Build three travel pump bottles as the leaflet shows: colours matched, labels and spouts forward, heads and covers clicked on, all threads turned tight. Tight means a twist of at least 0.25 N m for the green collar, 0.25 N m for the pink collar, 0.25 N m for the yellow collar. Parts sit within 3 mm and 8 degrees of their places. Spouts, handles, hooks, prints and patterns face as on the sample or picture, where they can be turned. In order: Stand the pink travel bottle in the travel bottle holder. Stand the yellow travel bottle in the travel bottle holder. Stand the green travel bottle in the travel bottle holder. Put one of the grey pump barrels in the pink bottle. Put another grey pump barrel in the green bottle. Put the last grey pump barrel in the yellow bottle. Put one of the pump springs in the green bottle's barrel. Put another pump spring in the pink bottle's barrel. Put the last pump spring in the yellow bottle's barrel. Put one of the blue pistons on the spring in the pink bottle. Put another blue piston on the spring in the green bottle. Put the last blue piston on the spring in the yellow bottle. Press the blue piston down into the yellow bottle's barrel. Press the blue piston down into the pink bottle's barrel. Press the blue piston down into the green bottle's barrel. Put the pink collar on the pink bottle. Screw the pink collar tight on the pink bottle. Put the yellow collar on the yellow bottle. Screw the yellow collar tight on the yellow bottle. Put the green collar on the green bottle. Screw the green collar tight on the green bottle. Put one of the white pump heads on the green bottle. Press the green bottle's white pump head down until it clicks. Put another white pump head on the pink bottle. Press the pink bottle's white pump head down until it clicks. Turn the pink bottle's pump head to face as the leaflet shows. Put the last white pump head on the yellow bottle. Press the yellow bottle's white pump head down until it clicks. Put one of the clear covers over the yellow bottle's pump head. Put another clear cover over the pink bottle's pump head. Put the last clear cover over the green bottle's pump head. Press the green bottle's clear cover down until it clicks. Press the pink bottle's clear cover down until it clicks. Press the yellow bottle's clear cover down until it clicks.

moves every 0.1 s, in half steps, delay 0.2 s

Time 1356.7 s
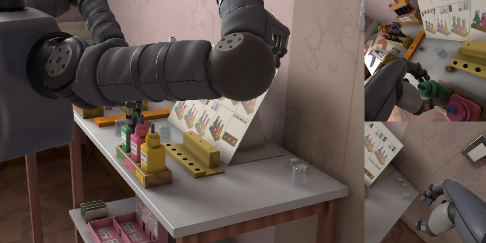C520 R540566523500600500578500562037t515521625i524573625m506573625r490540566l479539560e520543430 L467616584500600500488500401038t515480625i524427625m506427625r490460566l478461560e428538622

hold
L500500500
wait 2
L498500500
hold
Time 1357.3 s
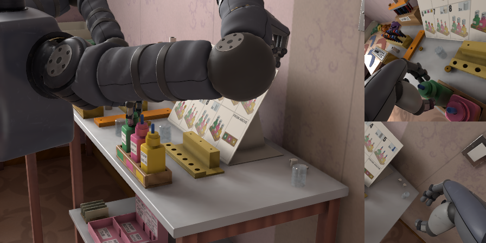C520 R540566523500600500578500562037t515521625i524573625m506573625r490540566l479539560e520543430 L467616584500600500488500401038t515480625i524427625m506427625r490460566l478461560e427538622

hold
L500498500502500501500
hold
L500500500500500500500
hold
L498500500
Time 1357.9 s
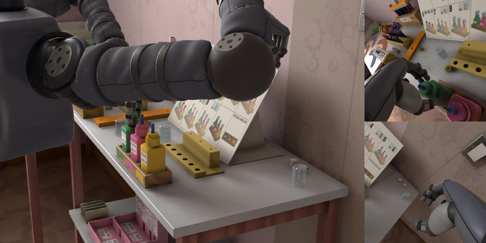C520 R540566523500600500578500562037t515521625i524573625m506573625r490540566l479539560e520543430 L467616584500600501488501401038t515480625i524427625m506427625r490460566l478461560e428538622

hold
hold
L500500498
L500500498500498498500
hold
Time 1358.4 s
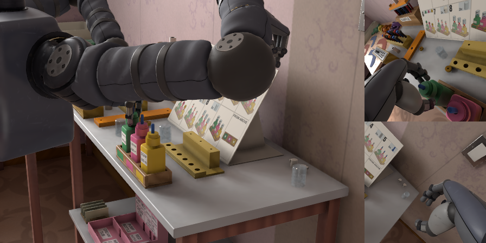C520 R540566523500600500578500562037t515521625i524573625m506573625r490540566l479539560e520543430 L467616584500600500488500401038t515480625i524427625m506427625r490460566l478461560e428538622

hold
hold
hold
L500500502499500502500
L500500502499502502500
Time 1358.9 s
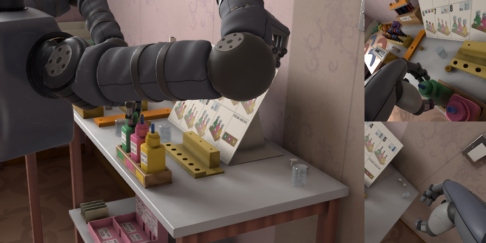C520 R540566523500600500578500562037t515521625i524573625m506573625r490540566l479539560e520543430 L467616584501600500489500401038t515480625i524427625m506427625r490460566l478461560e428538622

hold
hold
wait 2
L500500500502500500500
hold
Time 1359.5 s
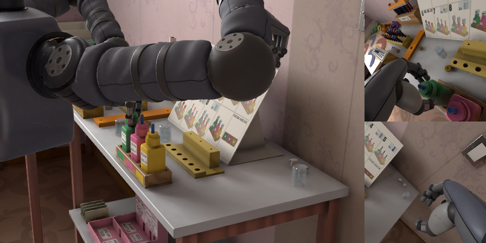C520 R540566523500600500578500562037t515521625i524573625m506573625r490540566l479539560e520543430 L467616584500600499488499401038t515480625i524427625m506427625r490460566l478461560e427538622

hold
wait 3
L500500500500498498500
hold
hold
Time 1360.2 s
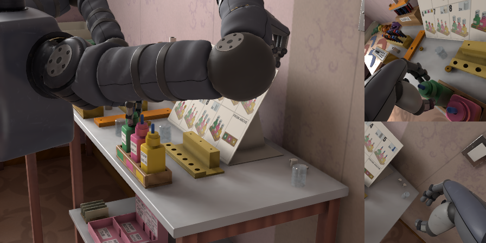C520 R540566523500600500578500562037t515521625i524573625m506573625r490540566l479539560e520543430 L467616584500600500488500401038t515480625i524427625m506427625r490460566l478461560e428538622

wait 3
L498498499500502502500
hold
L500500500500500500500
hold
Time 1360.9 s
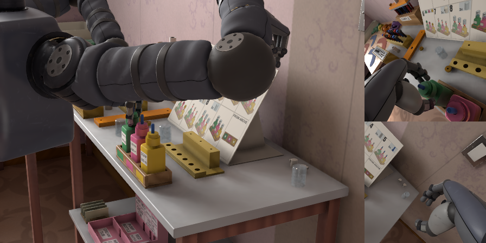C520 R540566523500600500578500562037t515521625i524573625m506573625r490540566l479539560e520543430 L467616584500600500488500401038t515480625i524427625m506427625r490460566l478461560e428538622

L500500500
hold
hold
hold
hold
L500500502
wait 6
L500500498
hold
hold
hold
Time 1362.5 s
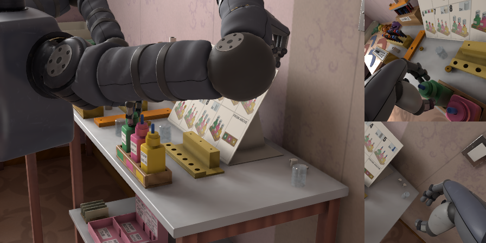C520 R540566523500600500578500562037t515521625i524573625m506573625r490540566l479539560e520543430 L467616584500600500489500401038t515480625i524427625m506427625r490460566l478461560e428538622

hold
hold
hold
L500500502
hold
hold
L498500500
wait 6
L500500498
hold
hold
hold
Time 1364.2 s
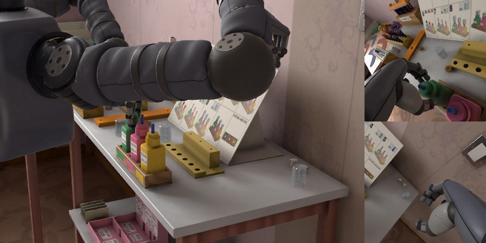C520 R540566523500600500578500562037t515521625i524573625m506573625r490540566l479539560e520543430 L467616584500600500489500401038t515480625i524427625m506427625r490460566l478461560e428538622

hold
hold
L500500502498500500500
hold
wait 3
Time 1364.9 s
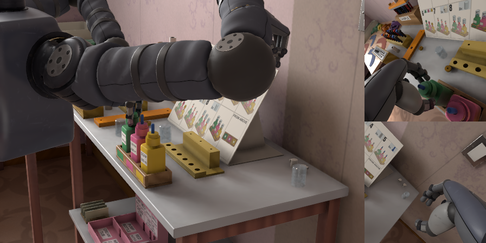C520 R540566523500600500578500562037t515521625i524573625m506573625r490540566l479539560e520543430 L467616584500600499489499401038t515480625i524427625m506427625r490460566l478461560e427538623

hold
L500498500502500500500
L500498498
hold
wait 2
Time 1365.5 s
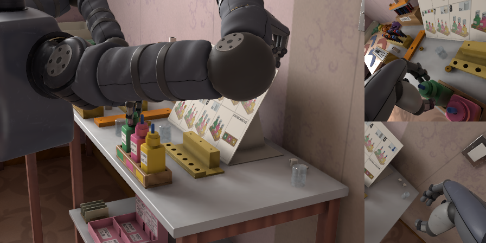C520 R540566523500600500578500562037t515521625i524573625m506573625r490540566l479539560e520543430 L467616584500600500488500401038t515480625i524427625m506427625r490460566l478461560e428538622

hold
hold
hold
L499502502
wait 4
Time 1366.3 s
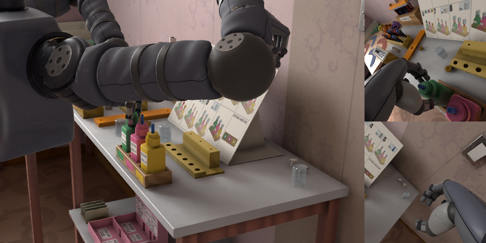C520 R540566523500600500578500562037t515521625i524573625m506573625r490540566l479539560e520543430 L467616584500600500489500401038t515480625i524427625m506427625r490460566l478461560e428538622

hold
L500498500
L501498498
hold
L500500500
hold
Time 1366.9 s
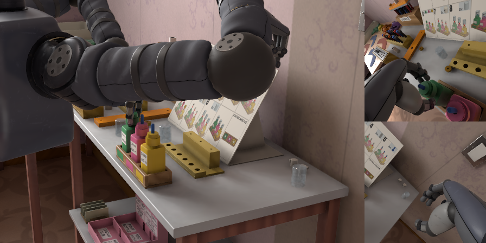C520 R540566523500600500578500562037t515521625i524573625m506573625r490540566l479539560e520543430 L467616584500600500489500401038t515480625i524427625m506427625r490460566l478461560e428538622

hold
hold
hold
hold
L498500500
hold
hold
L500500500
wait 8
L500500500
L502500500498500500500
hold
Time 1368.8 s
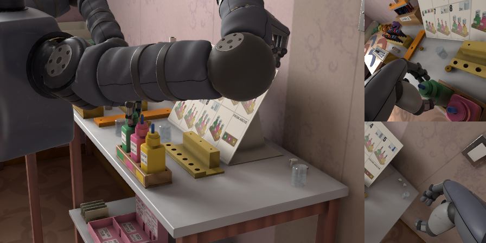C520 R540566523500600500578500562037t515521625i524573625m506573625r490540566l479539560e520543430 L467616584500600500489500401038t515480625i524427625m506427625r490460566l478461560e428538622

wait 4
L498500500
L498500500502500500500
hold
hold
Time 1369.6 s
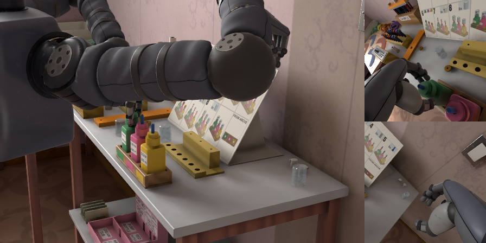C520 R540566523500600500578500562037t515521625i524573625m506573625r490540566l479539560e520543430 L467616584500600499489499401038t515480625i524427625m506427625r490460566l478461560e428538622

hold
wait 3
L500498500
hold
hold
